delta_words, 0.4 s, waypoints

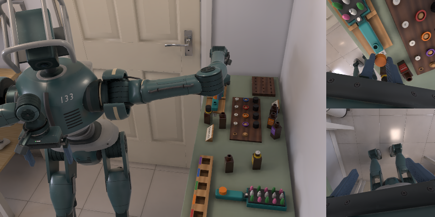R -401 710 685, 0 100 0, -100 0 -1, 110. L 176 854 1176, -1 100 -1, 58 0 -82, 26. Base. Camera 952, -5 61 79, 100 7 0

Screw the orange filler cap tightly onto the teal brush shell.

R tipaway 0 L right 10 down 25 away 29 ccw 2 close 6 B500500500
